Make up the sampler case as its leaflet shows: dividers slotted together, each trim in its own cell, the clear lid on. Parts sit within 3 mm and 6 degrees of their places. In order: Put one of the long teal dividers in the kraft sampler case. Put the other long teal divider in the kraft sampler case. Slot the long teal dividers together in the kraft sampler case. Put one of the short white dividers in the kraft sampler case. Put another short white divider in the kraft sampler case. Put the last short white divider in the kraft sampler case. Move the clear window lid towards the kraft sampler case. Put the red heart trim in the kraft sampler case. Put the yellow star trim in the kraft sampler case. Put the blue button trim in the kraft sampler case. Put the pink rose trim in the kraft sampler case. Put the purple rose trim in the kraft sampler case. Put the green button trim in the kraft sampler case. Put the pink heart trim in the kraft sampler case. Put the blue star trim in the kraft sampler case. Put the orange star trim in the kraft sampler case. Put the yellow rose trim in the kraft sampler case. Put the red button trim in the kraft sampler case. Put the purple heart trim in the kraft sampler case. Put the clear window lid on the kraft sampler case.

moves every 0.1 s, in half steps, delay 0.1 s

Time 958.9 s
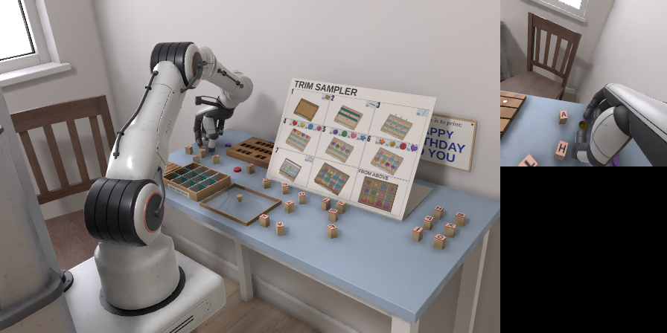C526 R446659615475597491455497589016t524541654i524593657m509562605r486557594l469555584e456561501

hold
Rt499500501
hold
R501494498t500505500i501494499
R501492498
R501490498i500495500
Rt500502500i500495500
Ri500495500
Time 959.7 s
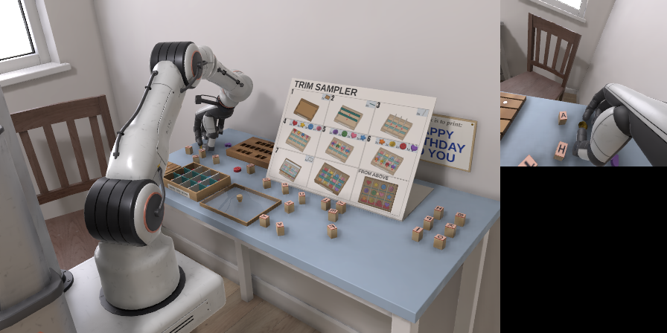C526 R446658615475597491455496589007t525546654i525586657m509562605r486557594l469555584e456561501

Rt500502500i501495500
Rt500503500i501495500
Rt500504500i501495500
Rt500501499i500499499
Rt500503498i500497498m500500497r500501497l501501498
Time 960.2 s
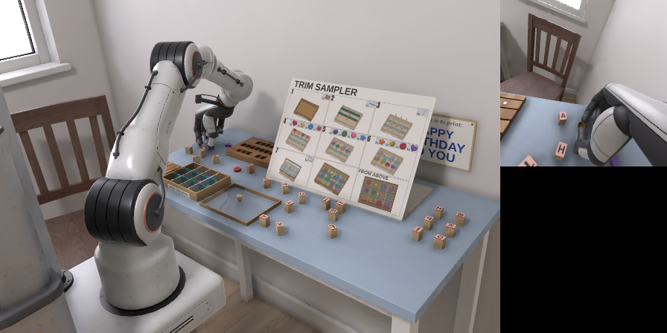C526 R446658615475597491455496589004t524547655i526582658m509562605r486557594l469555584e456561501

Rt500504497i500496497m500499495r500500496l501501496
Rm500500495r500500496
R499496497t500505498i501495497m500500495r500500496l501501496
R499494497i501495498m500500496r500500496l501501497
R499490497m500500496r500501496l501501497
